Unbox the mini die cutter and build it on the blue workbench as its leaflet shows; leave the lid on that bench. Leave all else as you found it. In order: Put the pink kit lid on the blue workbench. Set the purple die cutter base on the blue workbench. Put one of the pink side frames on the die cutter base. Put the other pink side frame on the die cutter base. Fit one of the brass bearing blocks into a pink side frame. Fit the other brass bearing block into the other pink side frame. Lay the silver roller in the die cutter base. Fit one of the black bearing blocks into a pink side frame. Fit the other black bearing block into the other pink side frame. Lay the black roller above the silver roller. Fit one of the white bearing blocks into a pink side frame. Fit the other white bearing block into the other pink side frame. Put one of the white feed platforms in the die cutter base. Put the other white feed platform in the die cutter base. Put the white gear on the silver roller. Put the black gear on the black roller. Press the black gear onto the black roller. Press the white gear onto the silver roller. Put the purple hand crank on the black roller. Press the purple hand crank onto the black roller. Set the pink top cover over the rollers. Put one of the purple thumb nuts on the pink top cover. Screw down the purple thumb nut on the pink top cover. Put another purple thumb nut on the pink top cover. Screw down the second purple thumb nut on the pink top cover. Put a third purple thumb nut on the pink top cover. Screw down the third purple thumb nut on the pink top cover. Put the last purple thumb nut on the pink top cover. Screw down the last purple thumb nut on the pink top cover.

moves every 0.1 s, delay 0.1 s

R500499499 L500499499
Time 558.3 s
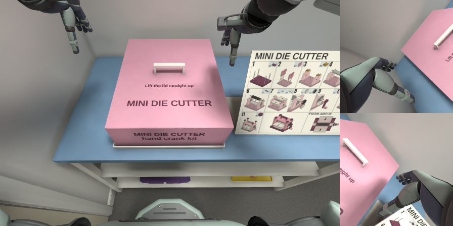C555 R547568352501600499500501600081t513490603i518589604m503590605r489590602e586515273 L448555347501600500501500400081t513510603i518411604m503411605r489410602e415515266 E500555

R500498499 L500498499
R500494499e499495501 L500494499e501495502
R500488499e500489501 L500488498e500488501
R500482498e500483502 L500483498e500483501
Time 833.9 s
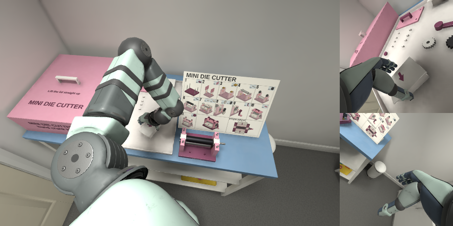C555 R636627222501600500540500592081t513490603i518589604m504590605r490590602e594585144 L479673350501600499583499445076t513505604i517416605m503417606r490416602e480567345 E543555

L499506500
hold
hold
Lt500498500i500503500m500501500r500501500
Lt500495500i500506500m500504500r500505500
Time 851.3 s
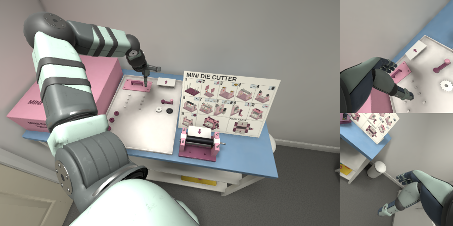C556 R636626222501600500540500592081t513490603i518589604m504590605r490590602e594585144 L472642400500600492500492400076t513505605i517416605m503417605r489416602e437550335 E543555

L469534523504498499500
L470533522504498500500
L472531520504498500500
L479524516504498500500
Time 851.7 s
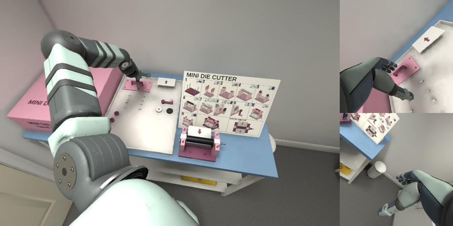C556 R636626222501600500540500592081t513490603i518589604m504590605r490590602e594585144 L459657410500600497503497400076t513505605i517416605m503417605r489416602e439561339 E543555

L485516511
L493508505
hold
hold
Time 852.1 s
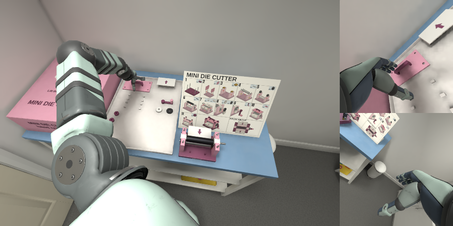C556 R636626222501600500540500592081t513490603i518589604m504590605r490590602e594585144 L453664414500600500505500400076t513505605i517416605m503417605r489416602e441566340 E543555

hold
L499499499
hold
L499499499 B501500498
B506502486
B514505468
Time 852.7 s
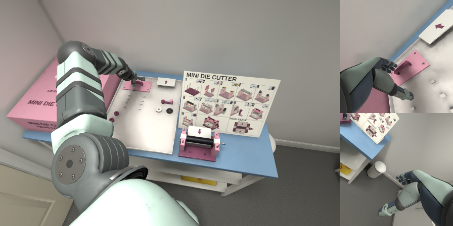C555 R636626222501600500540500592081t513490603i518589604m504590605r490590602e594585144 L453663415500600500505500400076t513505605i517416605m503417605r489416602e442566341 E544555

B522508453
L502501502500500500500 B525508447
B523507450
B517506463
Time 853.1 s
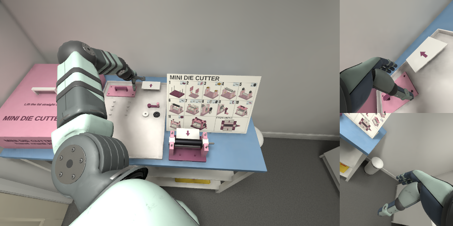C556 R636626222501600500540500592081t513490603i518589604m504590605r490590602e594584143 L453664415501600500505500400076t513505605i517416605m503417605r489416602e443566342 E544555

B508503481
hold
hold
hold
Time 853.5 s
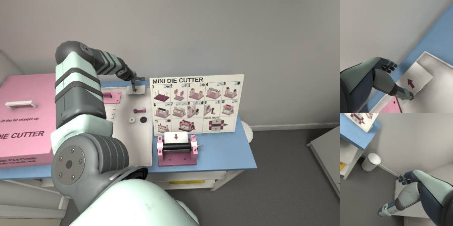C556 R635626222501600500540499592081t513490603i518589604m504590605r490590602e593585143 L452663414501600500505500400076t513505605i517416605m503417605r489416602e439565339 E543555

hold
hold
hold
hold
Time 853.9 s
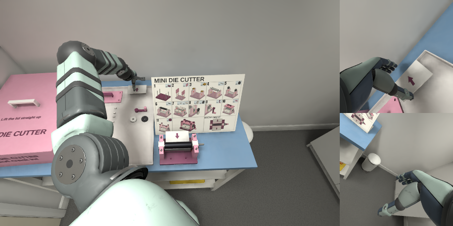C556 R636626222501600500540500592081t513490603i518589604m504590605r490590602e594584144 L453664415500600500505500400076t513505605i517416605m503417605r489416602e441566340 E543555

hold
hold
hold
hold
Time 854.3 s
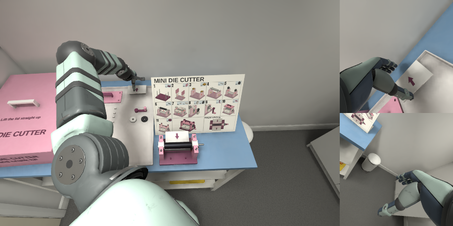C555 R636626222501600500540500592081t513490603i518589604m504590605r490590602e594585144 L453663415501600500505500400076t513505605i517416605m503417605r489416602e441566340 E544555

hold
hold
hold
hold
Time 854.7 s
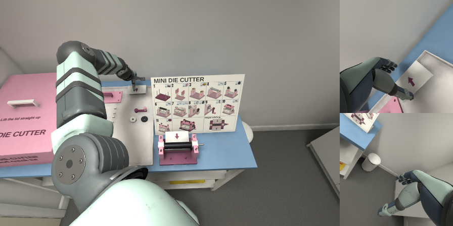C556 R636626222501600500540500592081t513490603i518589604m504590605r490590602e594585144 L453663415501600500505500400076t513505605i517416605m503417605r489416602e440566340 E543555

hold
hold
L501508499501500500500
L502516498
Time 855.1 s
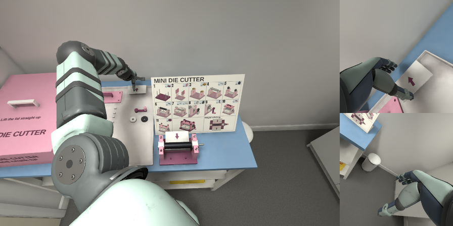C555 R636626222501600500540500592081t513490603i518589604m504590605r490590602e594585144 L453665415501600501505501400076t513505605i517416605m503417605r489416602e441567340 E543555

L501519498501500500500
L501517498
L500516499
L500514499
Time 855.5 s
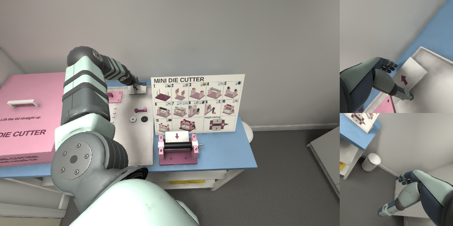C556 R636626222501600500540500592081t513490603i518589604m504590605r490590602e594585144 L454673414500600501505501400076t513505605i517416605m503417605r489416602e445572342 E543555

L500508499
hold
hold
Lt500499500i500503500m500502500r500502500
Lt500495500i500506500m500505500r500505500
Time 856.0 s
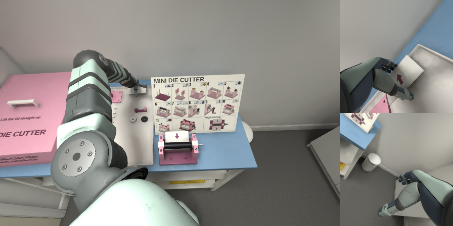C556 R636626222501600500540500592081t513490603i518589604m504590605r490590602e594585144 L454675414501600501505501400075t513505605i517417605m503417605r489416602e446574342 E543555

Li500506500
Lt500496500i500506500m500505500r500505500
Lt500496500i500506500m500505500r500505500
Lt500496500i500506500m500505500r500505500
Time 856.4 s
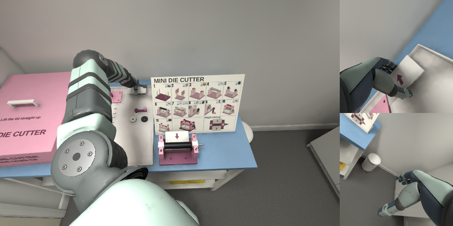C556 R636626222501600500540500592081t513490603i518589604m504590605r490590602e594585144 L454675414501600501505501400063t513500605i517425605m503423605r489423602e446574342 E543555

Lt500501500i500501500m500505500r500505500
Lm500502500r500505500
Lt500494501i500503501m501500500r500506500
Lt500487501i500507501m500501500r500501500
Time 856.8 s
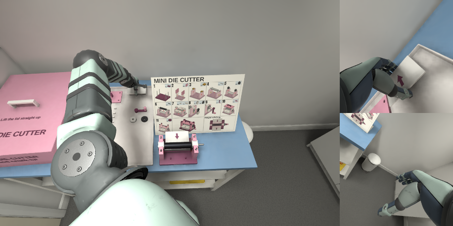C556 R636626222501600500540500592081t513490603i518589604m504590605r490590602e594585144 L454675414501600501505501400062t513501605i517426605m503426605r489428602e446574342 E543555

Lt500484500i500508500m500503499r500502500
hold
hold
Lt499487500i500508500m500503500
Lr501503500
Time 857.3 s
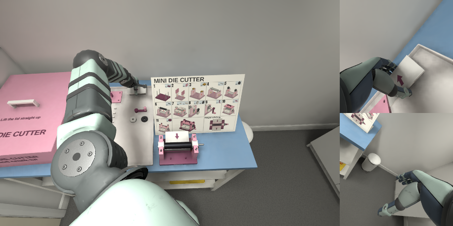C556 R636626222501600500540500592081t513490603i518589604m504590605r490590602e594585144 L454675414501600501505501400059t513498605i518427605m503426605r489427602e446574342 E543555

hold
hold
hold
L500498498
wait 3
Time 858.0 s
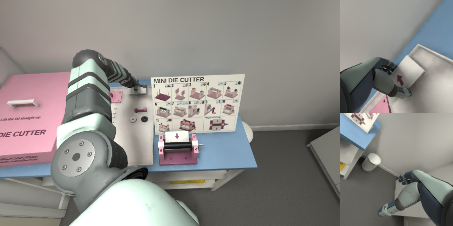C556 R636626222501600500540500592081t513490603i518589604m504590605r490590602e594585144 L454675414501600501505501400059t513498605i518427606m503426605r490427602e446573342 E543555

hold
hold
hold
L500499499
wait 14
L499497499
L499489499
L499478499
L500469498
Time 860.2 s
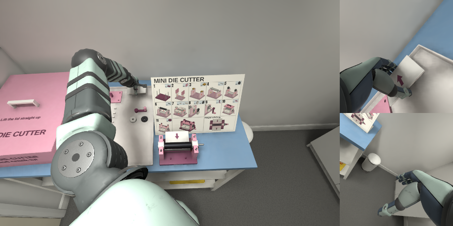C556 R636626222501600500540500592081t513490603i518589604m504590605r490590602e594585144 L454672414501600501505501400059t513498605i518427606m503426605r490427602e444570341 E543555

L500462497
L501454497
L501448497e477475485
L501445497e479476484
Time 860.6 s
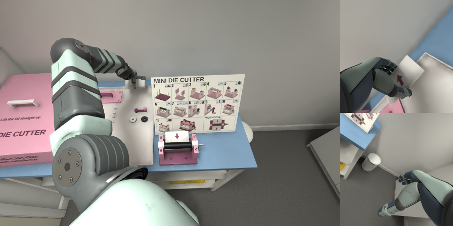C556 R636626222501600500540500592081t513490603i518589604m504590605r490590602e594585144 L454655413500600502505502400059t513498605i518427606m503426605r490427602e435559336 E543555

L501444498e486474485
L501443498501501500500e492472487
L502442498
L503443497
